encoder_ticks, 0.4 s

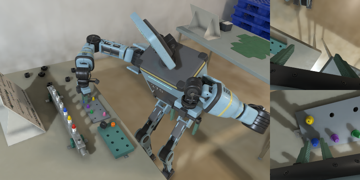R joints 138 71 -112 116 -88 82 -121, 447 -366 29, -1 0 -100, 26 97 0, 27. L joints 159 62 -92 120 120 -107 62, 382 290 257, 0 1 -100, 0 100 1, 110. Torso joints 322. Base. Camera 1110 589 994, -62 -51 -60, -68 73 8
3623,2855,777,3372,1047,2982,674,27,3854,2759,1005,3417,3419,826,2756,110,322,0,0,2048

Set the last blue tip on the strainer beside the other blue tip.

3622,2855,777,3372,1046,2982,674,11,3853,2759,1005,3417,3419,826,2756,110,322,0,0,2048
